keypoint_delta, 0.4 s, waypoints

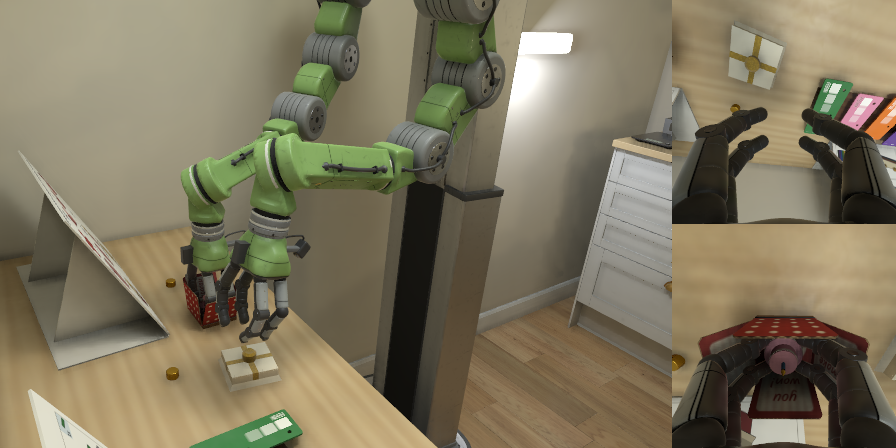R -212 596 955, 0 100 0, 59 0 -81, 25, tips 19 -21 145, 18 20 145, -18 19 145, -18 -21 146. L -109 486 725, -19 97 -18, 67 0 -74, 37, tips 18 27 146, 18 -26 147, -18 -26 146, -18 26 146. Base. Camera 625, 2 39 92, 100 -6 0

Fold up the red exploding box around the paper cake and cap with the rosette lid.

R500501501497500504503500494t500497500i500503500m500503500r500498500 L500500500t500500501i500500500m500500500r500500500 B500500500
